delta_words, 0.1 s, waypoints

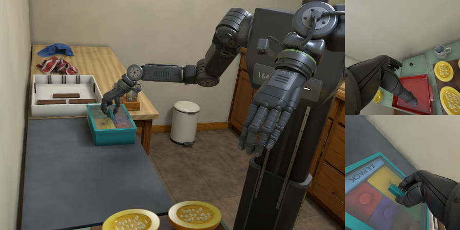R -191 567 1244, -1 100 1, -94 -1 -35, 10, tips 12 27 104, 21 49 105, 6 49 105, -9 36 47, -18 35 42. L 175 235 491, 0 100 0, 62 0 79, 81, tips 13 10 103, 18 -89 104, 3 -90 105, -11 -90 102, -24 -88 86. Base. Camera 1511, 5 40 92, 99 -12 0

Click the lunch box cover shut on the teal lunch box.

R right 0 tipaway 0 open 4t500497500i500502500m500502500r500500500l500500500 L left 3 away 1 tipaway 0 B500500500
